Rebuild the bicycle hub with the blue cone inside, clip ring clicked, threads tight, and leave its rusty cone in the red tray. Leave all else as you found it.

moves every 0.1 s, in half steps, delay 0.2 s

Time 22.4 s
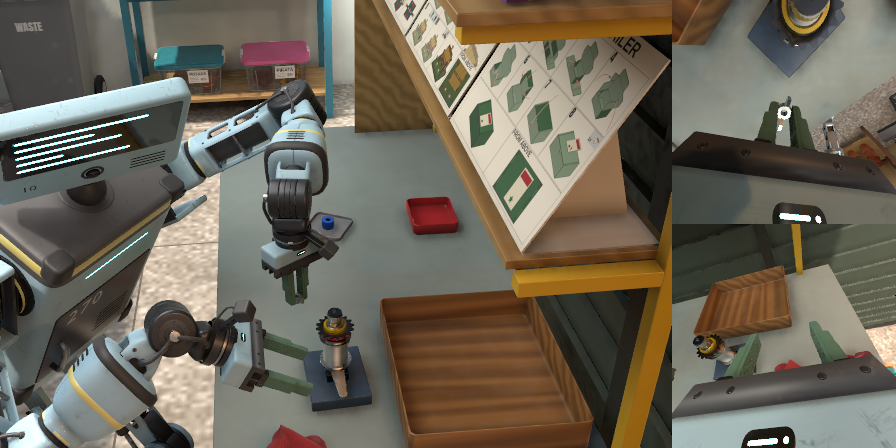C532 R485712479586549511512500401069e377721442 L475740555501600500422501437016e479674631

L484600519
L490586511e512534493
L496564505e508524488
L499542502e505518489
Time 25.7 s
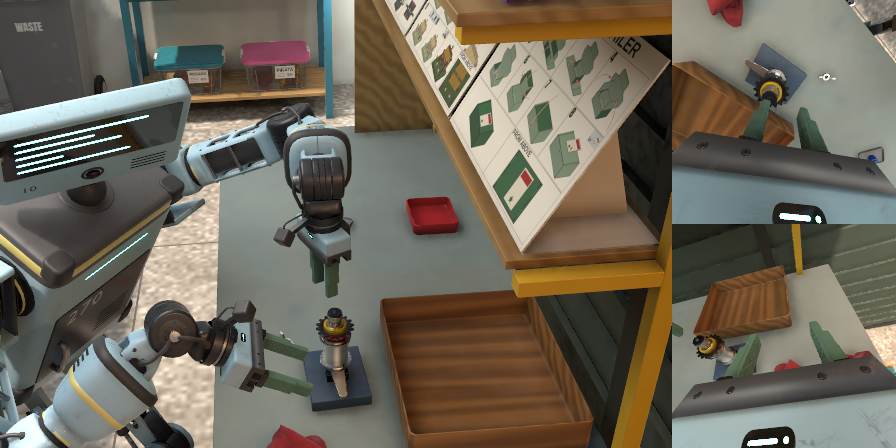C532 R485712479586550511512500401069e377722442 L492717535500600500464500593038e478677609

L509516491500524500500
L504510497500510500500
hold
hold
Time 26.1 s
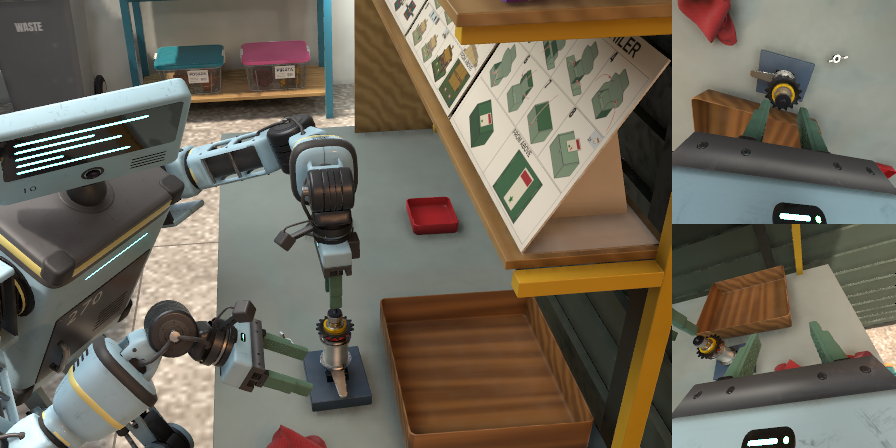C532 R485712479586549511512500401069e377722442 L495719532500600500485500599038e478679606

hold
hold
L501514498
L503530499
L502542501
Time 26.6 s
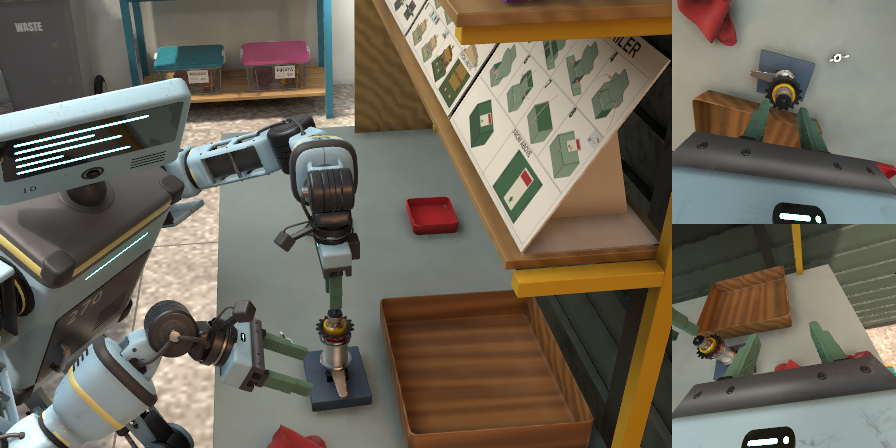C532 R485712479586549511512500401069e377721442 L495720532500600500485500599038e478680606

L502544501
L500534500
L498522499
L498510499
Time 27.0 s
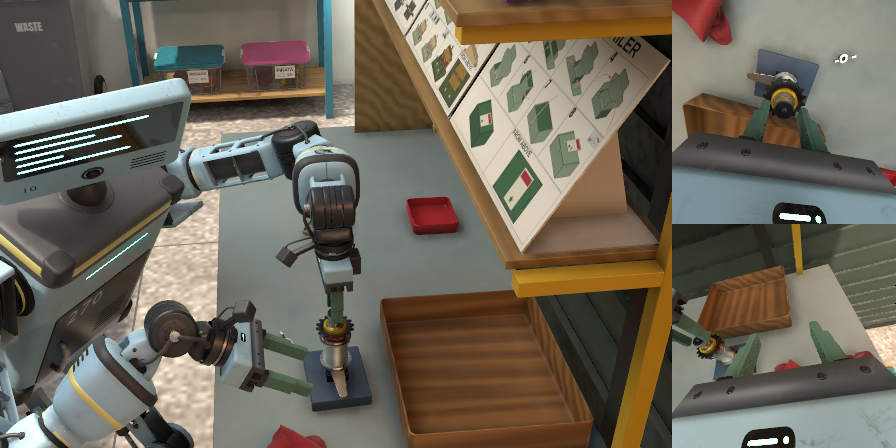C532 R485712479586550511512500401069e377722442 L495729532500600500484500599038e480684607

L500504500
hold
L500500500500500500476
hold
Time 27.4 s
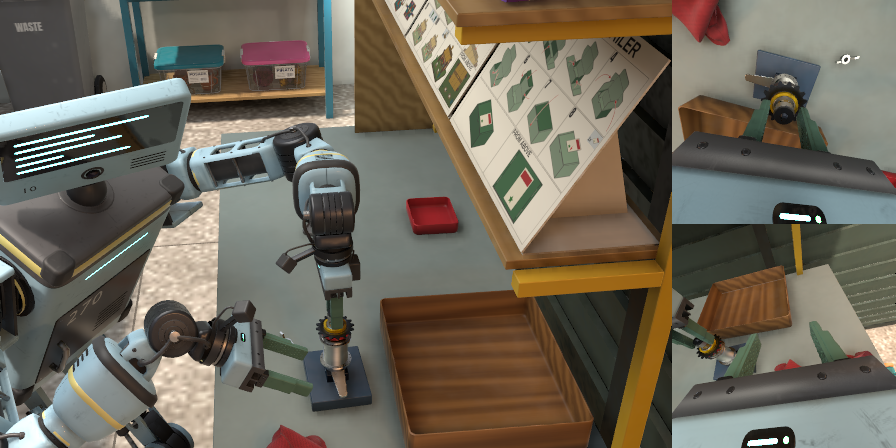C532 R485712479586549511512500401069e377722442 L495730532500600500484500599038e481684608

hold
hold
hold
hold
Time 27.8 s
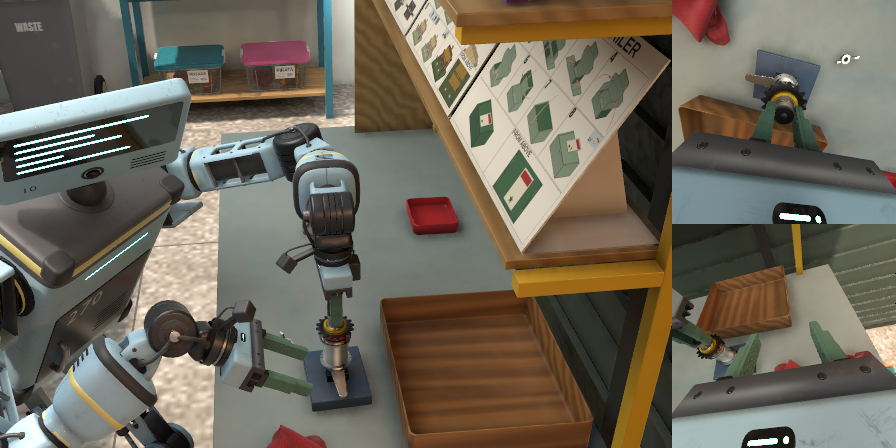C532 R485712479586549511512500401069e377722442 L495730532500600500484500599024e481684608

L500500500500452500500
L500498500499402502500e495484502
L500498500497384501500
L500498500497382501500
L500498500497382501500
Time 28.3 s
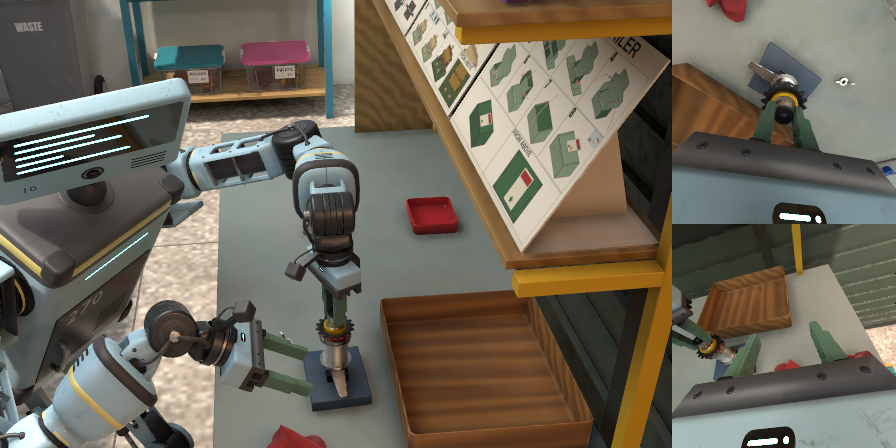C532 R485712479586549511512500401069e377721442 L495730532500600500426500568024e480682608

L500498500497382501500e495484502
L500498500497382501500
L500498500498382499500
L500498500498382499500e492480498
